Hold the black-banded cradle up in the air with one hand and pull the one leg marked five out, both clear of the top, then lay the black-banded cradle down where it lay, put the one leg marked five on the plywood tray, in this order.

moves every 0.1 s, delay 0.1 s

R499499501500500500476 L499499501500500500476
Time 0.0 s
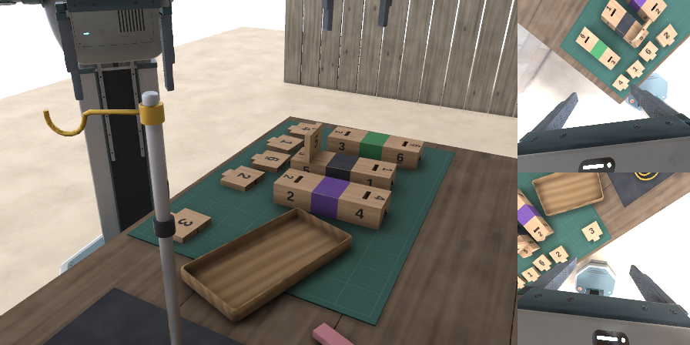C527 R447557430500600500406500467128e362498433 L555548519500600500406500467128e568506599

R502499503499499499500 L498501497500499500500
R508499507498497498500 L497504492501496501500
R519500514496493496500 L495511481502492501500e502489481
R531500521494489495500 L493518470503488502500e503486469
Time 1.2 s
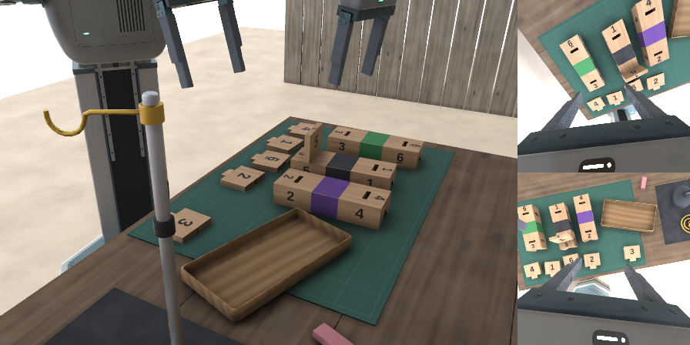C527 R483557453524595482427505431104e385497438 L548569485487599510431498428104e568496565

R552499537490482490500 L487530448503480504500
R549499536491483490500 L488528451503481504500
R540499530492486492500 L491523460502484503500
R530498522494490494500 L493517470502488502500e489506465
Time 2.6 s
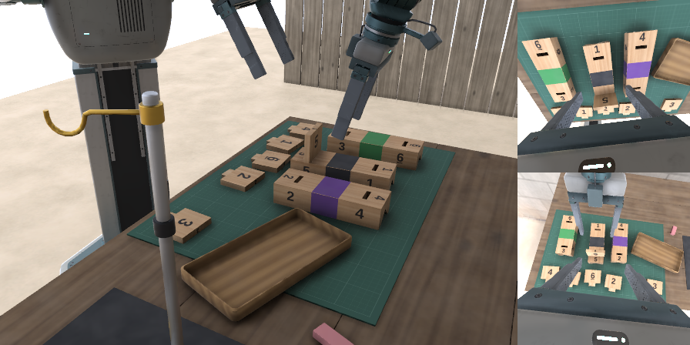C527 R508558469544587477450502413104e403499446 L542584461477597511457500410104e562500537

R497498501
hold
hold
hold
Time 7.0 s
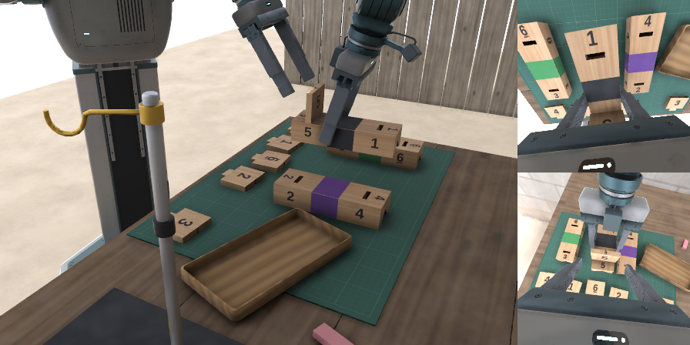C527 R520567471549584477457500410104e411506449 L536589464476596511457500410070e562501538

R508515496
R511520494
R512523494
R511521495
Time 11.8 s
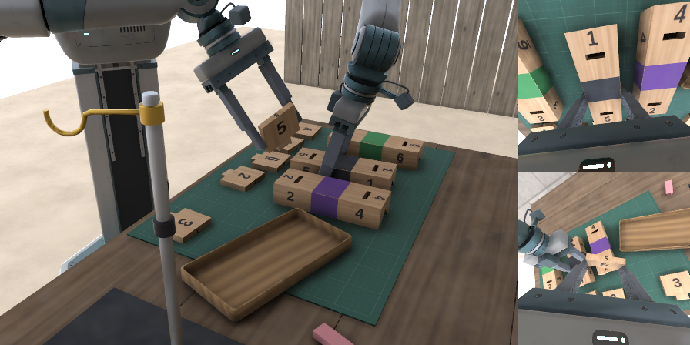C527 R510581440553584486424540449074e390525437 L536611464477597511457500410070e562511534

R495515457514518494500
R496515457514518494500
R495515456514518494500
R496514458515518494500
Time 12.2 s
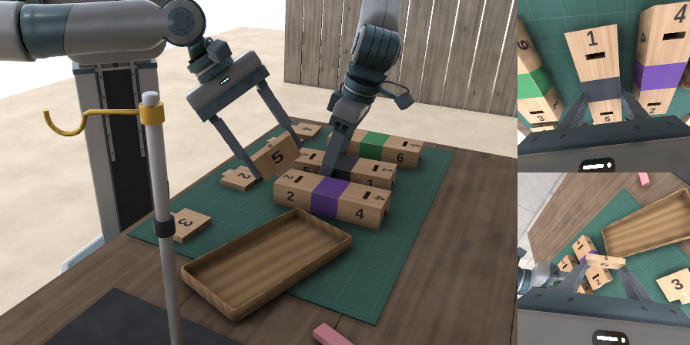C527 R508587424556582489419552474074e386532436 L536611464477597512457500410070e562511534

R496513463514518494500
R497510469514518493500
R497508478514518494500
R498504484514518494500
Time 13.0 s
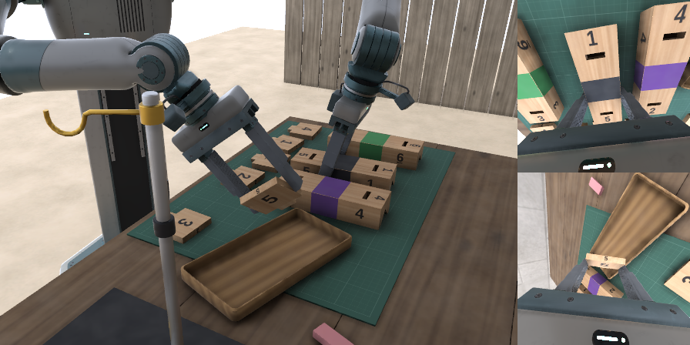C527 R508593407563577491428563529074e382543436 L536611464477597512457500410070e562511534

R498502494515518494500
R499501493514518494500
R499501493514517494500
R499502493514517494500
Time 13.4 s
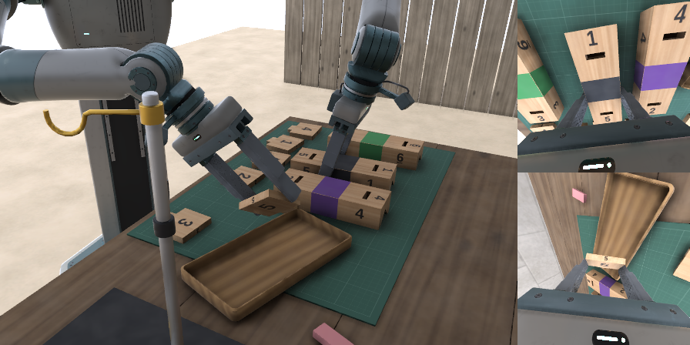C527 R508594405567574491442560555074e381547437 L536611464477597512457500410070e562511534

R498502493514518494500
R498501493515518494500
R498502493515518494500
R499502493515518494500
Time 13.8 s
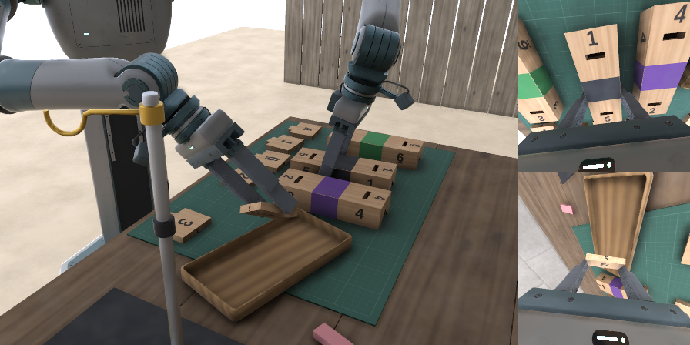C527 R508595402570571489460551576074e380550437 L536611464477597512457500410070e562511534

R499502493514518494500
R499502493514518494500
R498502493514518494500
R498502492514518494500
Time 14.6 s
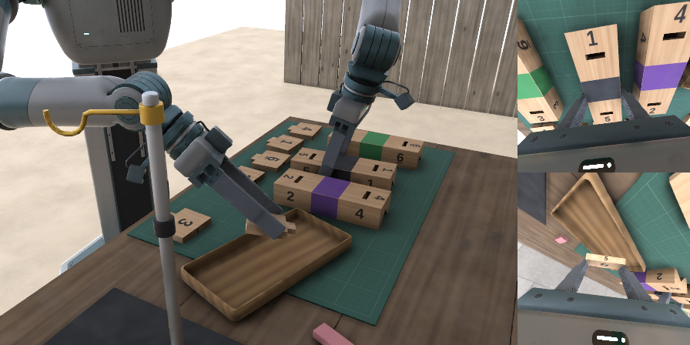C527 R507598396573566483503522598074e378557439 L536611464477597512457500410070e562511534

R498502493513517495500
R498502494512516495500
R498500495510512496500
R498500497507509497500
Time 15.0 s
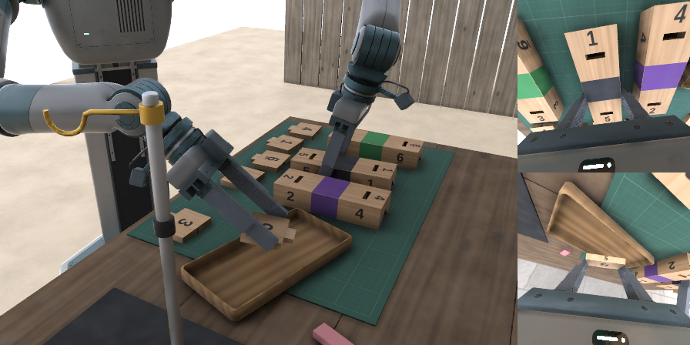C527 R507599393573564478524505597074e378560440 L536611464477597512457500410070e562511534

R499499499504505498500
R499499500
hold
hold
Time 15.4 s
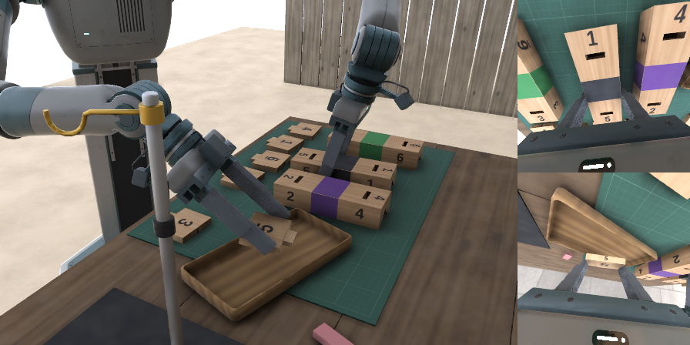C527 R507599392573564477530500595074e379561441 L536611464477597512457500410070e562511534

hold
hold
hold
R499498502
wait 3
L499498501500500500522
hold
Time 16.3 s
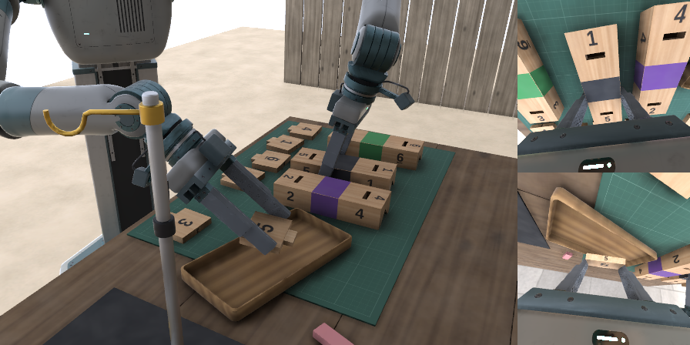C527 R507599393573564477530500595074e379561441 L536611464477597512457500410070e562511534

hold
hold
L499498500
R499503501 L500492500
R498507501 L502482499
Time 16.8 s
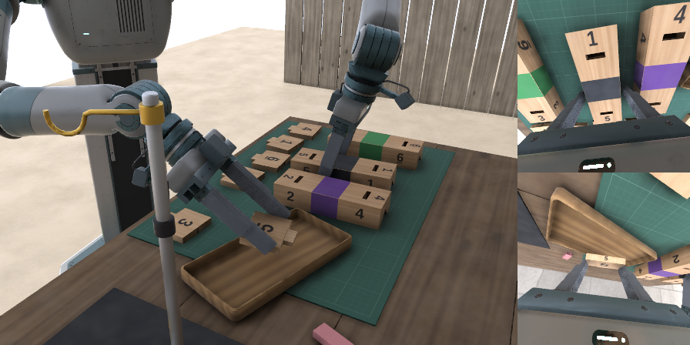C527 R507599393573564477530500595074e379561441 L536610464477597512457500410092e562511534

R498514501501500501500 L506466497
R499518501 L510453495
R499519501 L512444494e497478502
R499518501 L512444494e496478500
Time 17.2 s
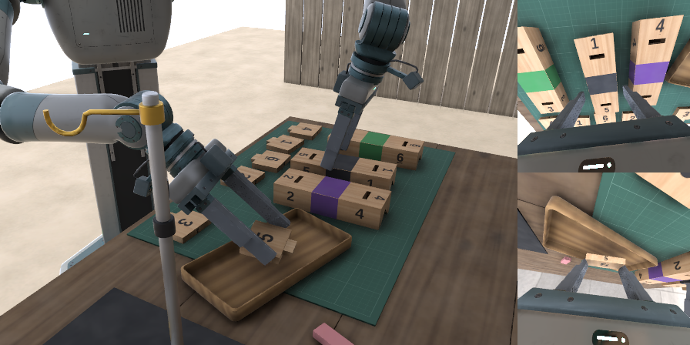C527 R507604393573565478530499596074e379563442 L539599463477597511457500410092e563507536

R498513500 L510453495e496482499
R498508501 L506465497e496487497
R498503501 L503480499
hold
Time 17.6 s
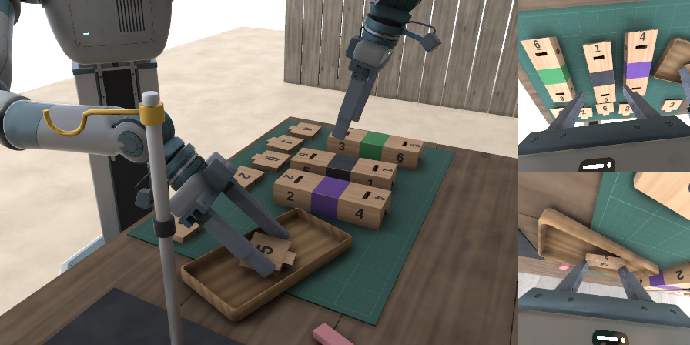C527 R507609393573565478530499595074e380565443 L542584461477597511457500410092e562500537

hold
hold
hold
R499499501500500500512
hold
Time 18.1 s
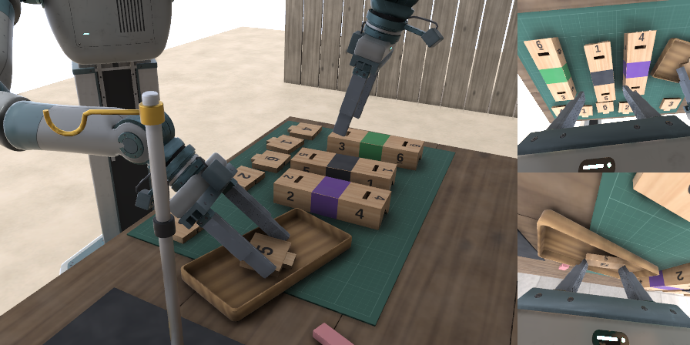C527 R507609393573565478530499595074e380566443 L543583461477597512457500410092e561499537

hold
hold
R498494501
R496487501
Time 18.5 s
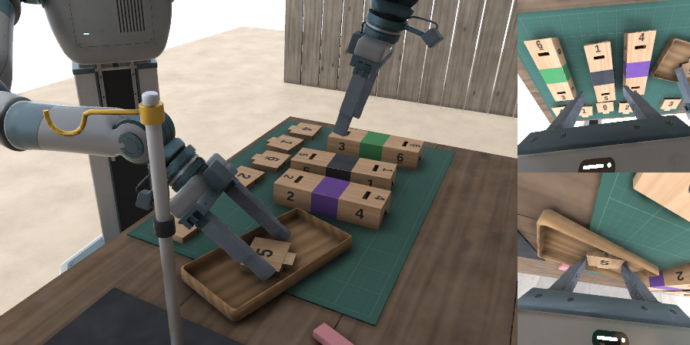C527 R507610393573565478530499595086e380566443 L543583461477597512457500410092e561499537

R494475502
R492461503
R491450504
R490444504
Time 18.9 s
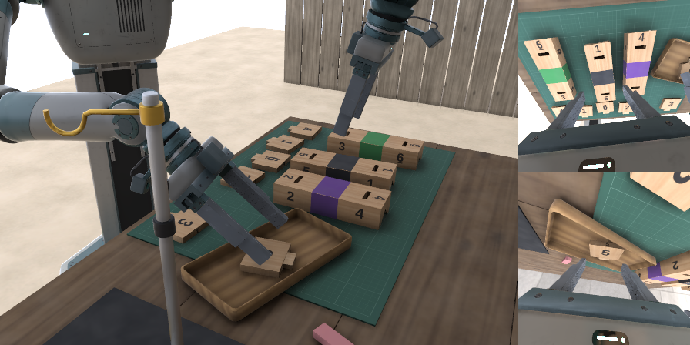C527 R506601393573565478530499595086e378563441 L543583461477597512457500410092e561499537

R490449503
R493460503
R495475502
hold
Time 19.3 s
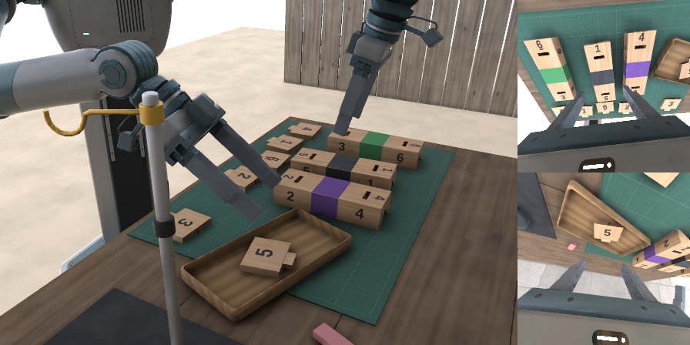C527 R503584394573565478530499595086e374555437 L543583461477597512457500410092e561499537

R498495501
hold
hold
hold
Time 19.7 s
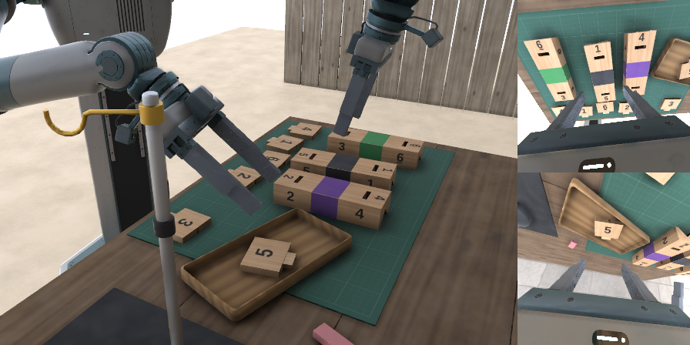C527 R503583394573565478530499595086e374554437 L543583461477597512457500410092e561499537

hold
hold
hold
hold
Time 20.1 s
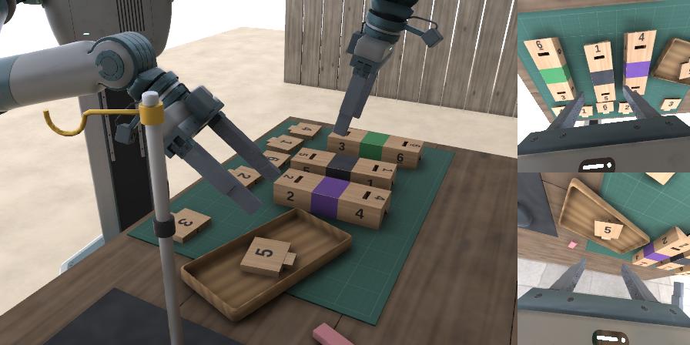C527 R503583394573565478530499595086e374554437 L543583461477597512457500410092e561499537

hold
hold
hold
hold
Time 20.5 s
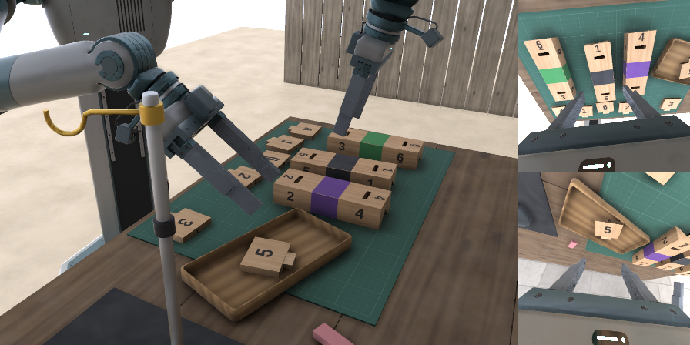C527 R503583394573565478530499595086e374554437 L543583461477597512457500410092e561499537

done
